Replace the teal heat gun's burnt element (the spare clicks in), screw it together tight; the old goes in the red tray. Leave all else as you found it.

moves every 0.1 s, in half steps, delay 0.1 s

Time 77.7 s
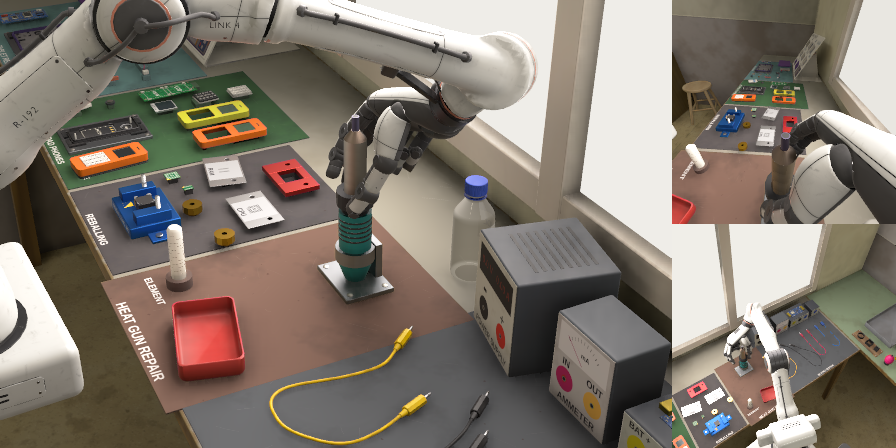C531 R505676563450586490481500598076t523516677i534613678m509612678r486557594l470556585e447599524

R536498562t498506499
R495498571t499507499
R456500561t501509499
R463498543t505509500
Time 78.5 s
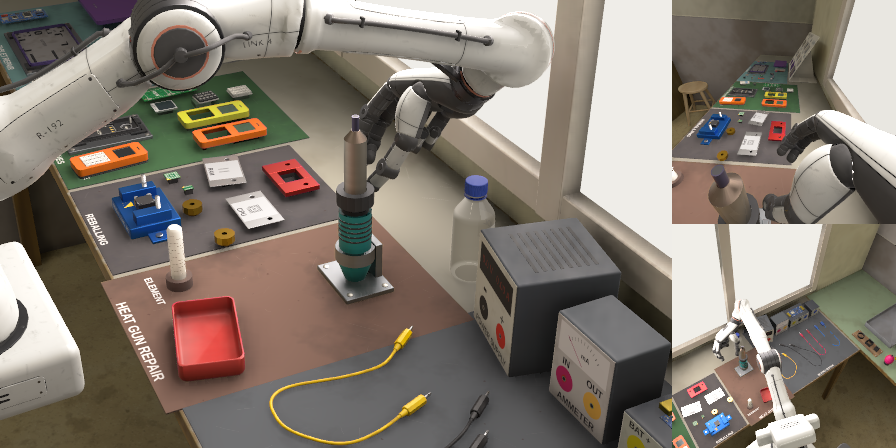C531 R512676575450586490480500598067t523525676i534613678m509612678r486557594l470556585e454610531

R469498417500502500500
R440496442
R438494484t499499500
R461496520
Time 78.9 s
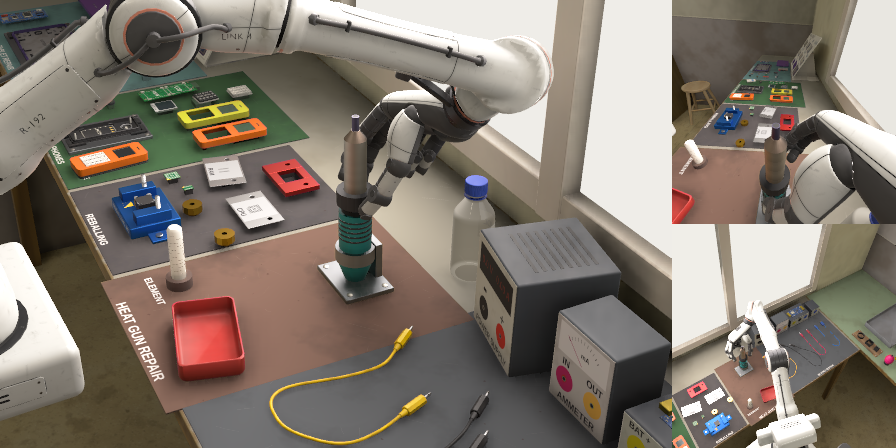C531 R506676560450586491482500598071t522521676i534612678m509612678r486557594l470556585e450602523

R512496527
R547498530
R545500551t499506500
R513500570t500506500
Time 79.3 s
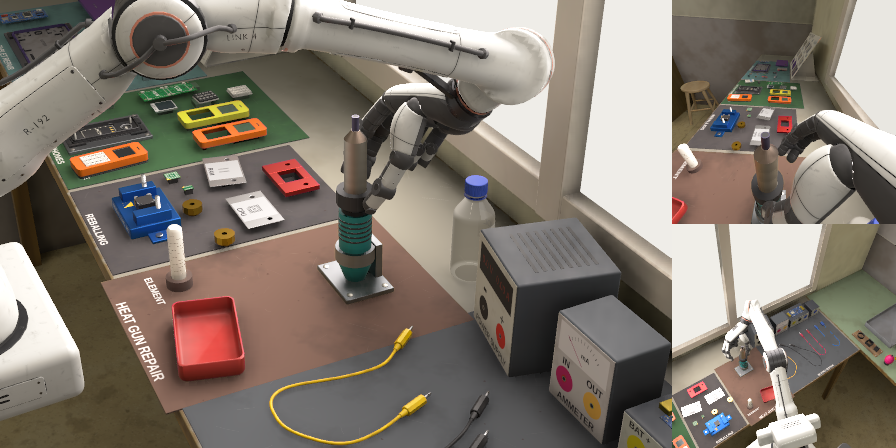C531 R510676566449586490482500598075t521516677i534613678m509612678r486557594l470556585e451604525

R470498567t501506500
R453498550t503506500
R488496531t510506501
R532498502t509500501
